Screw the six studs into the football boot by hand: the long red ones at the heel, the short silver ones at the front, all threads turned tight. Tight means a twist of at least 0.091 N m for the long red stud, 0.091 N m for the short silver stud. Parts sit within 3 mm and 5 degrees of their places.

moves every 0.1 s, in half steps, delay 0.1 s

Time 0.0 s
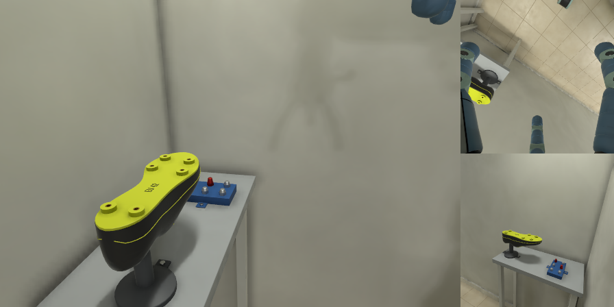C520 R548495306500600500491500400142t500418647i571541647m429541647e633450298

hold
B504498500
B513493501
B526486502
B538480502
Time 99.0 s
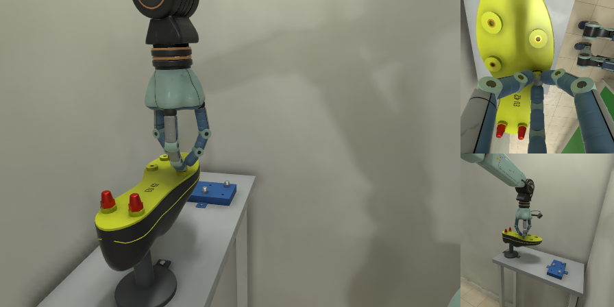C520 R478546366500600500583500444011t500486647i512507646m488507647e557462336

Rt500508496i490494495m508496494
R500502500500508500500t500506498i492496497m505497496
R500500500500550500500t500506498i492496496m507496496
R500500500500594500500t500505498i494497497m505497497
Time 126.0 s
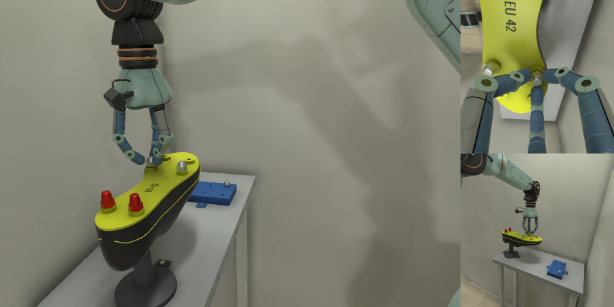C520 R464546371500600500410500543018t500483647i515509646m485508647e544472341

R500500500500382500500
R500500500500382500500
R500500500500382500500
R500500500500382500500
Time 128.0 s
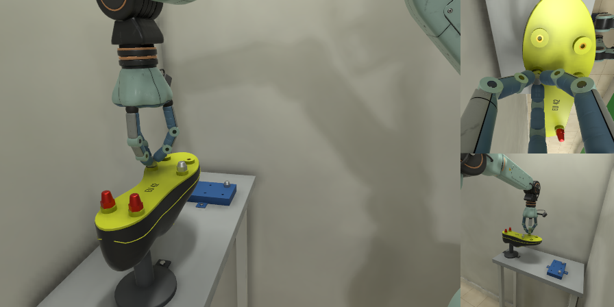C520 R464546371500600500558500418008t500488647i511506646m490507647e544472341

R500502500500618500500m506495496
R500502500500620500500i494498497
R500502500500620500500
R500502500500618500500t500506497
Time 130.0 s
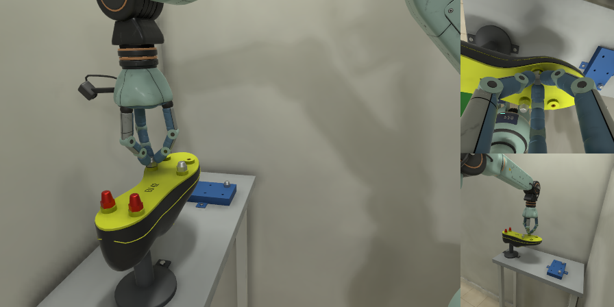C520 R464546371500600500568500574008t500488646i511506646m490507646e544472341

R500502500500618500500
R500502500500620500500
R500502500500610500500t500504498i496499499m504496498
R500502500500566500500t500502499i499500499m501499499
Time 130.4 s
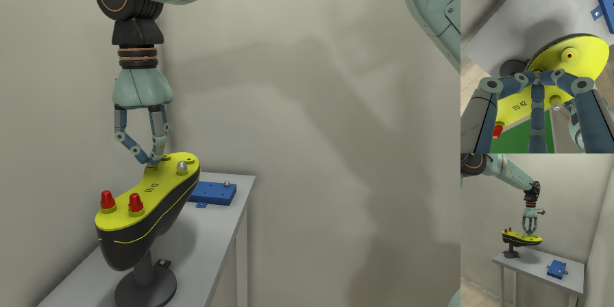C520 R464546371500600500600500496008t500488646i511506646m490507646e544472341

R500502500500514500500t500499500i501501500m499501500
R500502500500452500500t500497500i503502500m497502500
R500502500500404500500t500496500i503502500m497502500
R500500500500384500500
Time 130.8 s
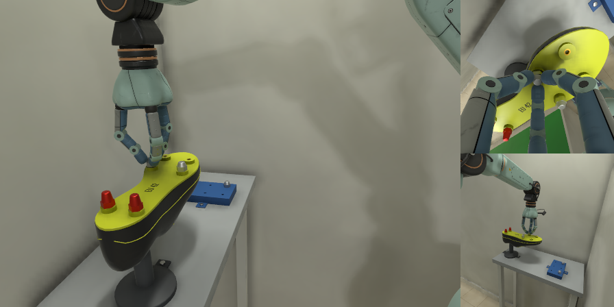C520 R464547371500600500597500523014t500485646i513508646m488508646e544472341

R500500500500382500500i501500500m498501500
R500500500500382500500t500499500i501500501m498500500
R500500500500382500500t500499500
R500498500500382500500
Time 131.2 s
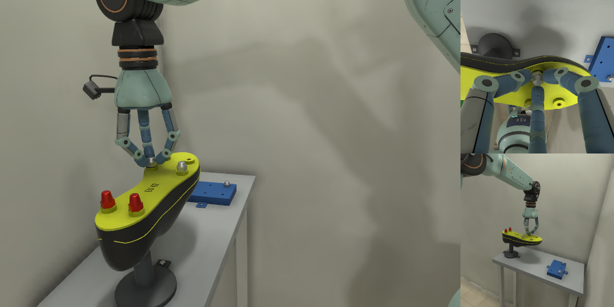C520 R464547371500600500543500590017t500483646i514509646m486509646e544472341

R500498500500380500500m499500500
R500500500500380500500
R500500500500380500500
R500500500502382499500
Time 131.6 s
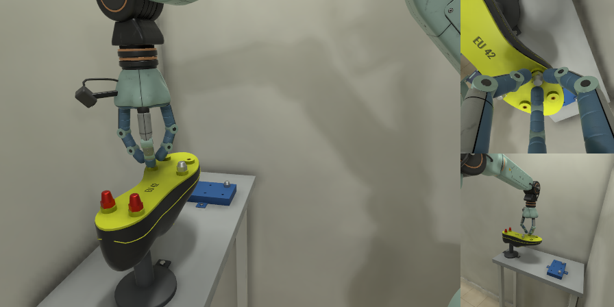C520 R464547371500600500456500590018t500483646i515509647m485509646e544472341

R500500500502382499500
R500500500500382500500
R498500501500382500500
R500500500500382500500
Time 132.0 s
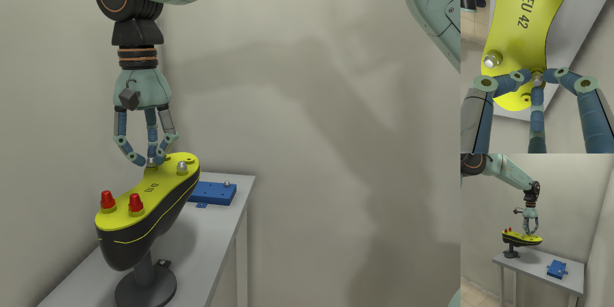C520 R463547371500600500402499522018t500483646i515509647m485509646e544471341

R500500500500382497500i501500500
R500500500502380499500
R500502500500380500500
R500500500500382500500
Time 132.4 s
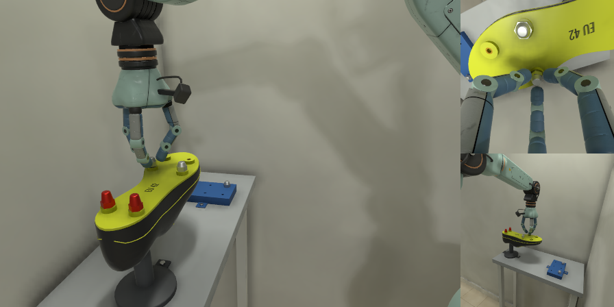C520 R463547371500600500422500438019t500483646i515509647m485509646e544472341

R500500500500380500500
R500500500502380499500
R500500500502382499500
R500500500500382500500
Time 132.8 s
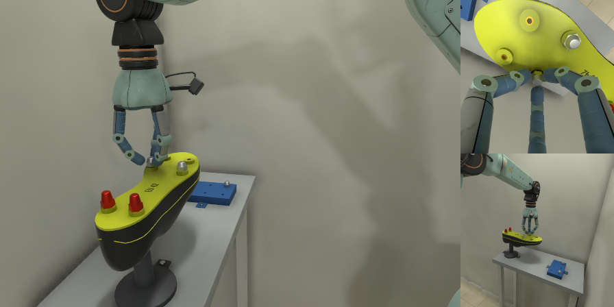C520 R463547371500600500500500400019t500483646i515509647m485509646e544472341

R500500500500380500500t500505500i495498500m504498500
R500500500500382500500
R500500500502390499500t500505500i495498500m504498500
R500500500500432500500i495497500m504497500
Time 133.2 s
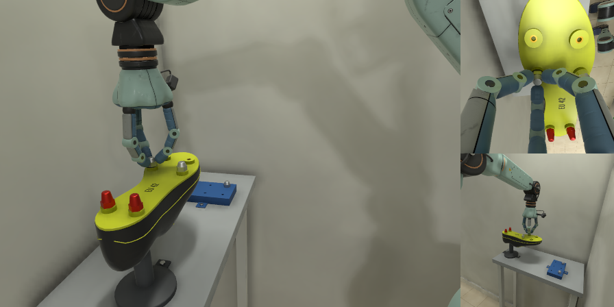C520 R464547372500600500577500436012t500487647i512508647m488507647e544472341

R500500500500476500500t500499500i500499500m502499500
Rt500505498i494495496m505497497
Rt500507497i493494495m507497496
R500502500500508500500i492494495m507497496
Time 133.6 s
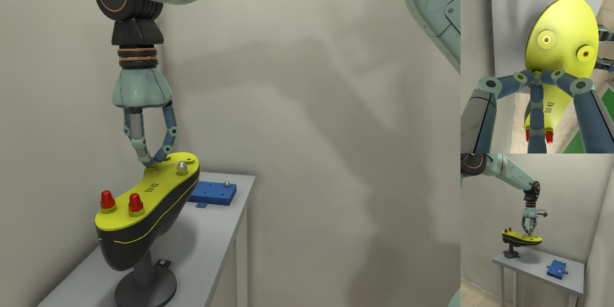C520 R464547372500600500583500445009t500488647i510507647m489506646e544472341

R500500500500550500500
R500500500500594500500i493495496
R500502500500614500500m506496497
R500502500500618500500
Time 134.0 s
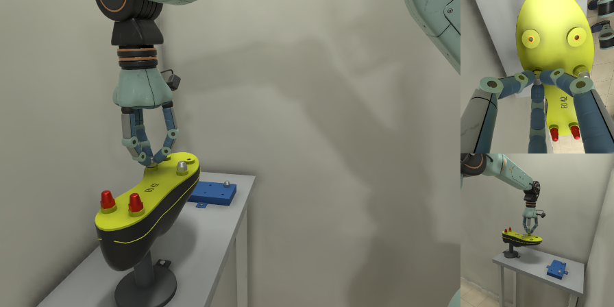C520 R464547372500600500538500408008t500488647i511506647m490507646e544472341

R500500500500618500500
R500500500500620500500
R500502500500618500500i492496496m505495497
R500502500500620500500
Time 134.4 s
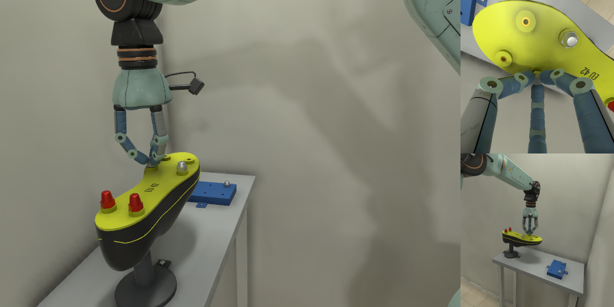C520 R464547372500600500452500412008t500488647i511506647m490506646e544472341

R500500500500620500500
R500500500500618503500
R500502500500620503500
R500500500500618500500
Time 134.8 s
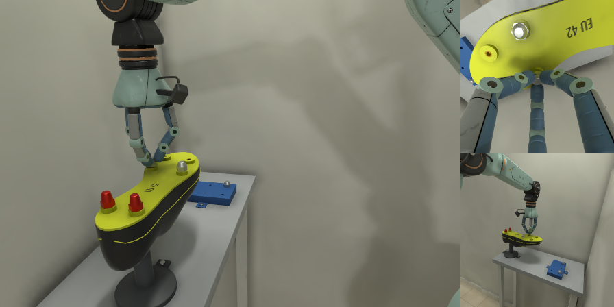C520 R464547372499600500401500484008t500488647i511506647m490506646e544471341

R500502500499620498500
R500502500500618500500
R500500500501618502500
R499502498501618502500
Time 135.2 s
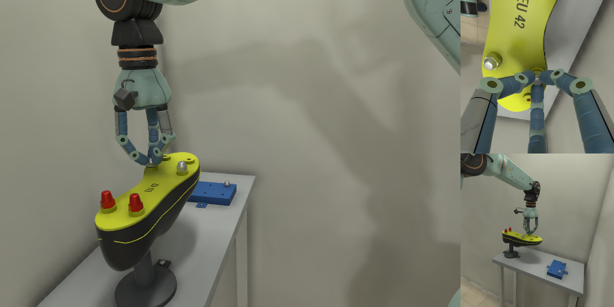C520 R464547372500600500425500567008t500488647i510506647m490506646e544472341

R500502500498620501500
R500500500498618501500
R500502500500618500500
R499502498500620500500
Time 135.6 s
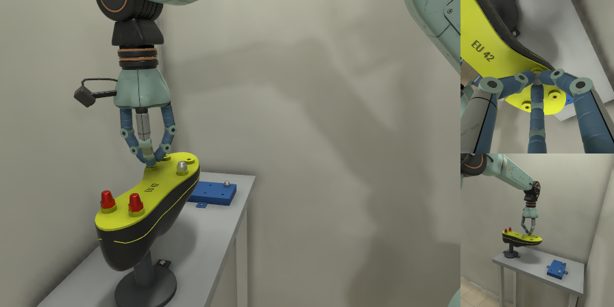C520 R464547372500600500506500600008t500488647i510506647m490506646e544472341

R499500498500620500500
R500502500501618502500
R500502500501618502500
R500500500500618500500
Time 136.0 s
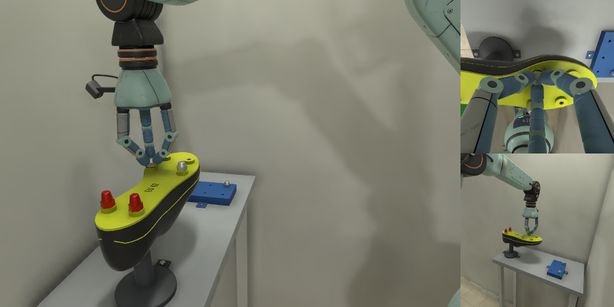C520 R464547371500600500582500557008t500488647i510506647m490506646e544472341

R500502500500618500500
R500502500500610500500t500505498i495497498m504496498
R500500500500568500500t500502499i498499499m501499499
R500502500500514500500t500499500i501501500m499501500
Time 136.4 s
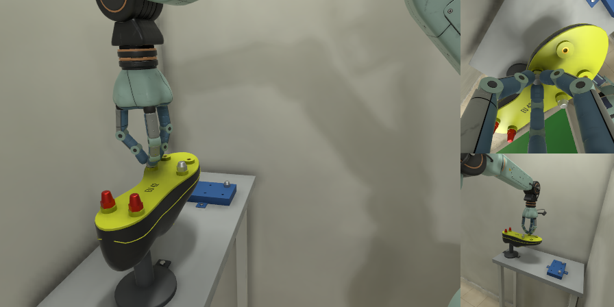C520 R464547371500600500599500487009t500488647i511506647m490506646e544472341

R500502500500452500500t500497500i503502500m497502500
R500500500500406500500t500495500i504503500m495502500
R500500500500388500500t500493500i506503500m494503500
R500500500500386500500i504502500m496502501
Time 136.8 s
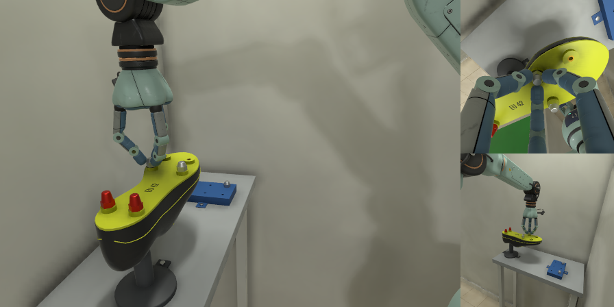C520 R464547371500600500591500542018t500483647i514509647m486508646e544472341

R500500500500384500500t500498500
R500500500500386500500
R500500500500384500500
R500500500500384500500
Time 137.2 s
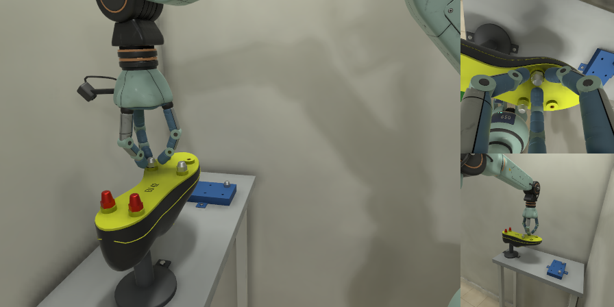C520 R464547371500600500526500597023t500481647i517510647m483509647e544472341

R500502500500384500500
R500504500500384500500
R500506500502386499500
R500508500502384499500
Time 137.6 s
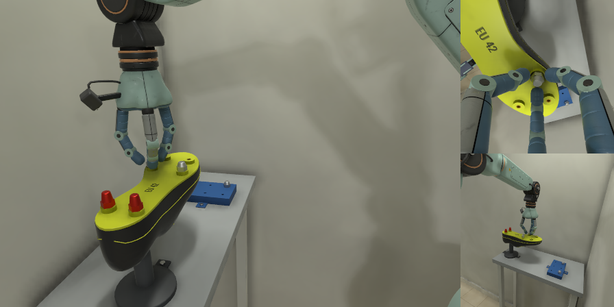C520 R464548371500600500443500582023t500481647i517510647m483509647e544472341

R500506500499384498500
R500504500499392498500
R500502500500434500500
R500500500500478500500
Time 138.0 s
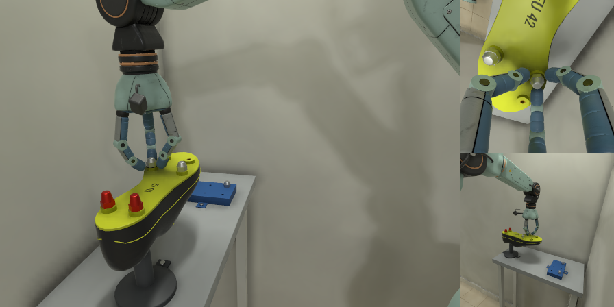C520 R464549371500600500403500524023t500481647i517510647m483509647e544472341

hold
hold
Rt500505500i495497500m506497500
hold
Rt500506500
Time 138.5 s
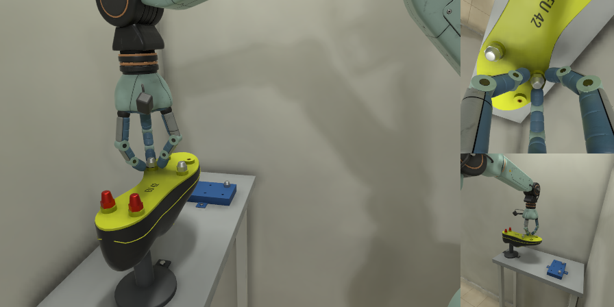C520 R464548371500600500402500522019t500483647i515509647m485508647e544472341

Rt500506500i495497500m504498499
Rt500501499i498499499
Rt500506496i492495495m510494494
Rt500511494i486492491m516490491
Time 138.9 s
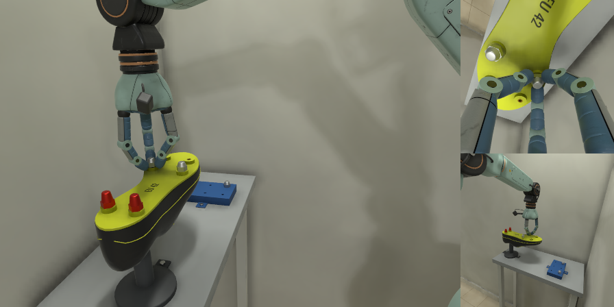C520 R464548372500600500403500522013t500486647i512507647m488507648e544472341

Rt500511495i487492492m515491491
Rt500510495i488493493m514492492
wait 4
R500500500500506500500
R500500500500514500500
R500500500500532500500
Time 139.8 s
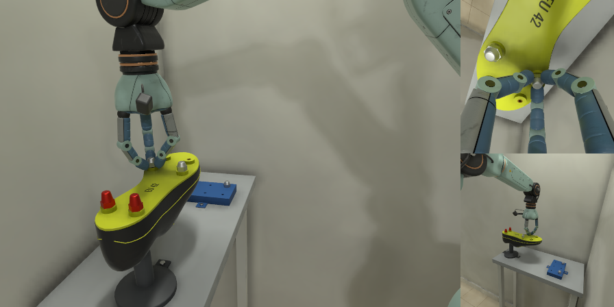C520 R464549372500600500403500526011t500487646i512507646m489507647e544472341

R500500500500554500500
R500500500500576500500
R499500498500592500500t500510495i486494493m514491492
R499500498500600500500
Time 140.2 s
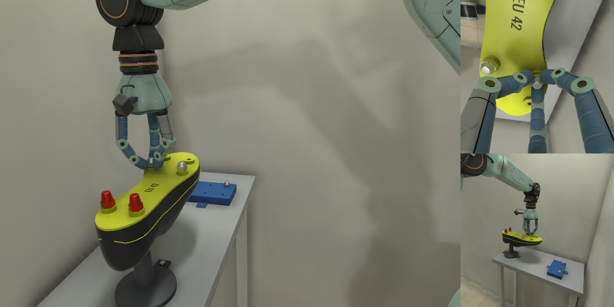C520 R464549372500600500425500566011t500487646i512506646m489507647e544472341

R500500500500602500500t500512494i485493491m514489491
R500500500500602500500t500513493i483492489m514488490
R500500500501600502500t500514493i482491489m515488490
R499500498501602502500
